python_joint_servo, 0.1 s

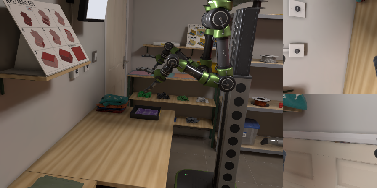R joints 21 -4 127 14 -99 -26, 557 -303 348, 91 17 -37, 37 7 93, 126, tips 0 -75 146, 12 74 146, -12 74 146. L joints 7 -19 135 12 -87 -14, 499 209 326, 93 -19 -32, -33 -1 -94, 126, tips 0 75 146, 12 -74 146, -12 -74 147. Torso joints 755. Base. Camera 239 1807 678, 16 -95 -27, -98 -17 4
right.servo_j([0.365, -0.068, 2.223, 0.249, -1.721, -0.455])
right.gripper.move(0.126)
right.move_thumb(0.000, -0.075, 0.146)
right.move_index(0.012, 0.074, 0.146)
right.move_middle(-0.012, 0.074, 0.146)
left.servo_j([0.128, -0.339, 2.360, 0.210, -1.515, -0.242])
left.gripper.move(0.126)
left.move_thumb(0.000, 0.075, 0.146)
left.move_index(0.012, -0.074, 0.146)
left.move_middle(-0.012, -0.074, 0.147)
torso.move(0.755)
base.move(0.000, 0.000, 0.000)

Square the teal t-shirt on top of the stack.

right.servo_j([0.363, -0.068, 2.222, 0.248, -1.720, -0.452])
left.servo_j([0.127, -0.339, 2.358, 0.210, -1.513, -0.242])
left.move_thumb(0.000, 0.074, 0.146)
left.move_middle(-0.012, -0.074, 0.146)
torso.move(0.758)
